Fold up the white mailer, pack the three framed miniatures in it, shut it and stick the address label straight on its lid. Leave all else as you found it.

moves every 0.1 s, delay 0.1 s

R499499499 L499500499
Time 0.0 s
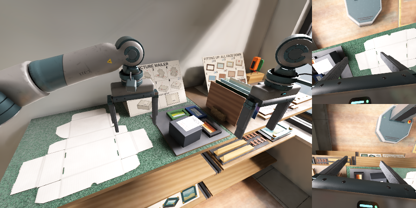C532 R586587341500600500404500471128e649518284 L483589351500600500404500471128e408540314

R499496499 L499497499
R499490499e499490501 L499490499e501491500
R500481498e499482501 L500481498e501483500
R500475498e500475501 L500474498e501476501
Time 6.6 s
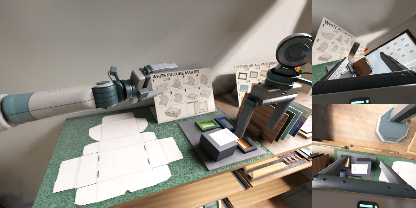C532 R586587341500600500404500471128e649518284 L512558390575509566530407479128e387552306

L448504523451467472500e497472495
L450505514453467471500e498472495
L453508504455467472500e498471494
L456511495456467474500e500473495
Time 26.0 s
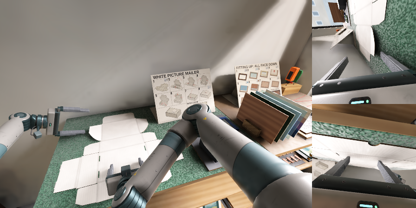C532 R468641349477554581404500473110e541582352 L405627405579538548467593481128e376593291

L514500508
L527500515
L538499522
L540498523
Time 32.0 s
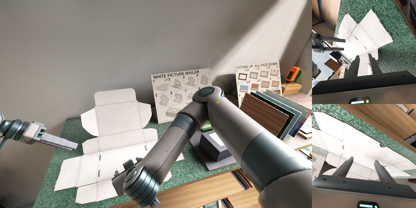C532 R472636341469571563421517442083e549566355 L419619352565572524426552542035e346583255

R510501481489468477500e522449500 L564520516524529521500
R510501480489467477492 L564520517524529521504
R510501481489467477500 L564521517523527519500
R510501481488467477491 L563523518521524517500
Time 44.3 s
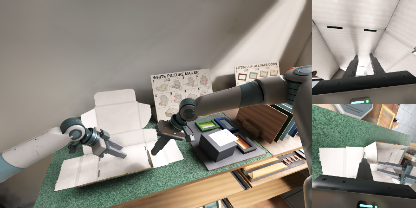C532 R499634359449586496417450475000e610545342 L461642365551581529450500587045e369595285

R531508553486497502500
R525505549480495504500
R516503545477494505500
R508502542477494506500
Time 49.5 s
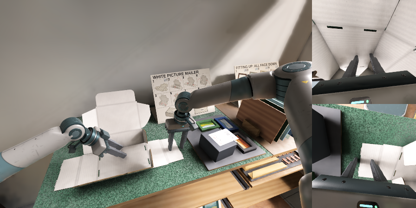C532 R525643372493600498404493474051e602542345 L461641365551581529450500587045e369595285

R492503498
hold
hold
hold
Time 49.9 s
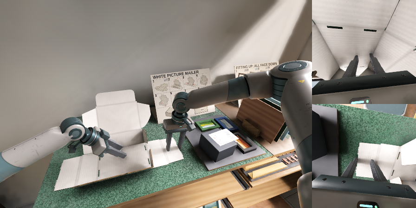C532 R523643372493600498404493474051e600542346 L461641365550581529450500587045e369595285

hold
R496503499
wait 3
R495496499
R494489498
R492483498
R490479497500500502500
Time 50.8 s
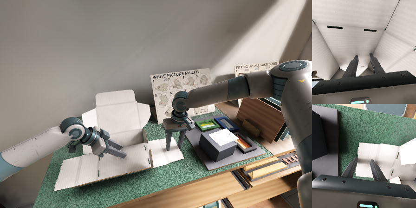C532 R523642371494600498404493474052e600541346 L461641365550581529450500587045e369594284

R488479497
R485479496
R484481496
R482483495e492489501
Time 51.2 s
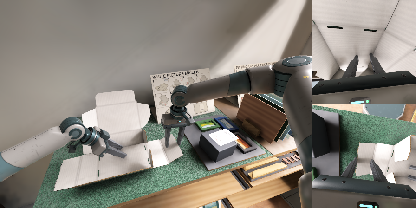C532 R521635371494600498404494474052e600538345 L461641365550581529450500587045e368594284

R480485495
R482488495499500504500
R499493500497500510500
R520502505495500517500
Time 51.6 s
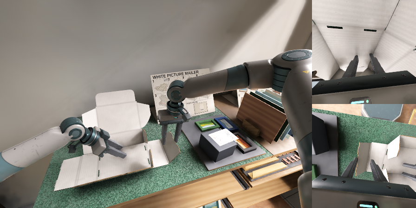C532 R517630370494600498404494474052e597534346 L461641365550581529450500587045e369594285

R533521509494500523500
R535536509494500524500
R522536506495500519500e540539481
R505526502497500512500
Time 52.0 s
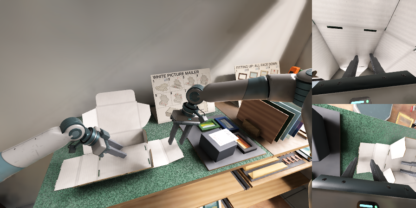C532 R524634372474596492407473475050e613544339 L461641365551581529450500587045e369595284

R491512499
R483503495
R480492495
R478483494500500500489
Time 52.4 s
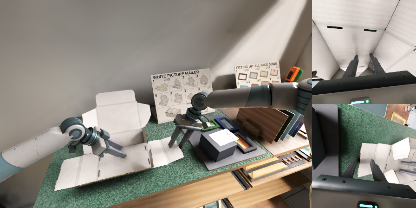C532 R524640372464593490410463476050e617550337 L462642365551581529450500587045e369595284

R476477494501500498500
R469476492501500496483
R472482493503500488500e461471518
R477489494505500480488
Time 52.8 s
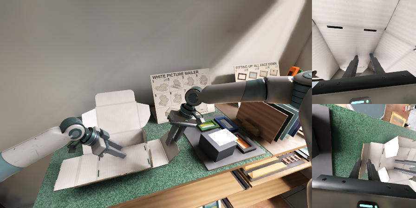C532 R518634370466594491410465476024e613546340 L461642365550581529450500587045e368594285

R484493496507500474500
R490496498508500472488
R495498499507500479500
R498497500505500487500
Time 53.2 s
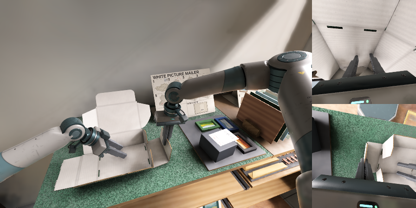C532 R512631368489599496404489474002e595535347 L462642365551581529450500587045e369595285

R498490500507500494500
R496481500512500497500e489476496
R491474498516500497500
R487471497520499496500
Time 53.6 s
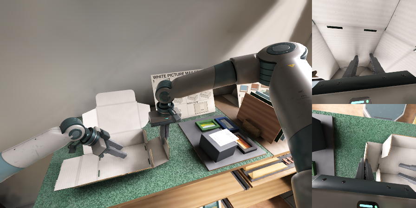C532 R510627367501600503404502474002e587530348 L462642365551581529450500587045e369595284

R483472496519499496500
R480473495516499495500
R477476495512499495500
R474479494509499494500
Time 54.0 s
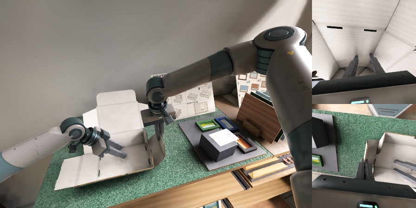C532 R504619366506598517404510474002e580521347 L462641365551581529451500587045e369595284

R472481493508499494500
R472484493507499494500e454482497
R479488495
R488491497
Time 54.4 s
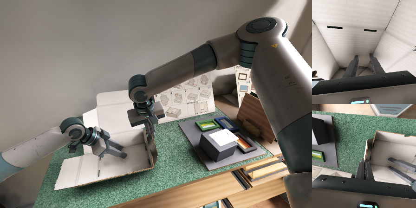C532 R496615364513597521405518475002e567516347 L462641365551581529451500587045e369594284

hold
R499493500504499500500
hold
hold
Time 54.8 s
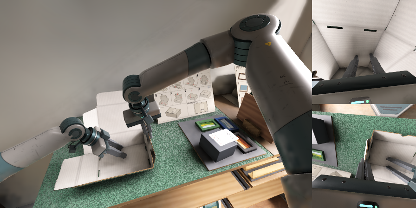C532 R494614363514597521405520475002e562515346 L462641364551581529451500587045e369594284

hold
R500500500500500500500
hold
hold
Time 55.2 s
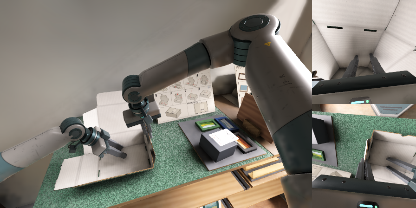C532 R494615363515597521405520475002e562515347 L462641365551581529451500587045e369594284

hold
R500501500
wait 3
R500501500500500500523
hold
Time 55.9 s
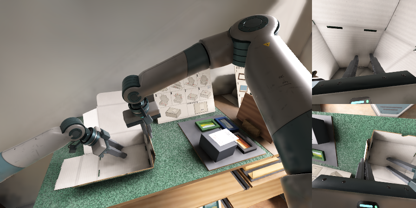C532 R494615363515597521405520475002e561515347 L462641365551581529451500587045e369595285

hold
hold
R502497501500500502512
R507481503496499509500
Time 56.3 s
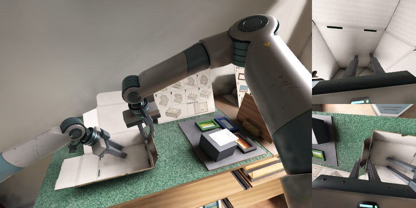C532 R494615363515597522405520475036e561515347 L462641365551581529451500587045e369595285

R511468504491497514509
R509467503488489515500
R502479501489478512507 L497513499
R489495497492466508500e521517503 L491497495
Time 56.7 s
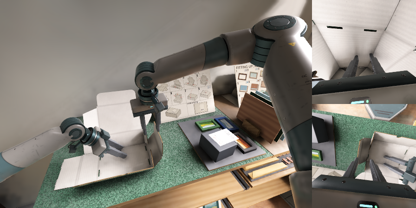C532 R496606364501599513405505468053e574515346 L462641365551581529451500587045e369595285

R480506494495458504508e503519507 L484479489498497502494
R474512491498454503500e491520510 L476463479494492500500
R472513489499452502508e486521511 L474450471490486498491
R472514488500452503500e483524512 L473451463485480497500
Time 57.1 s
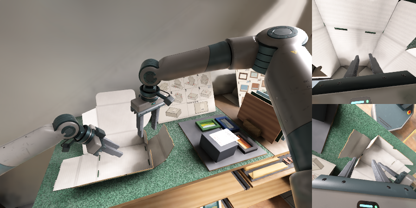C532 R491607361491599505429498430069e579521346 L457635360549582528447503585029e366591281

R473518490499451503506e481526512 L473458458481476496491
R474524491499452503500 L472464455479474495500
R476531493500455503503 L472470452479473494493
R479540492502460503500 L471476449481471493500
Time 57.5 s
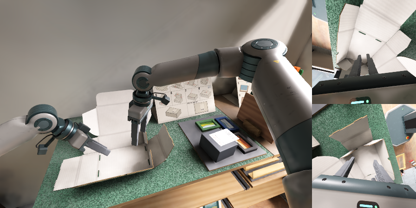C532 R482613359487599498475495403078e574528350 L448621348546585525428520566013e358582275

R482548493503465504500 L472483446483469492495
R485555494504469504500e487538509 L471491444484466491500
R487558495503473504500e486540508 L472497442485465491493
R492554496503482503500e488535506 L472502441486465491500
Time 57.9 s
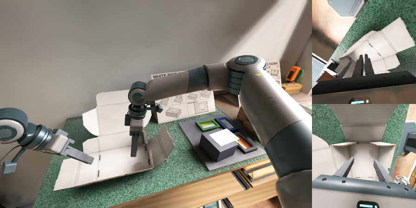C532 R476628357485599495514498401078e569540353 L439616332545586525413536533000e349578262

R496545498502490502503e492529504 L473508442486466491500
R499531499 L478523449487472492500
R500519499 L484539459489478493500
R501513499500500500500 L493550477495485495500
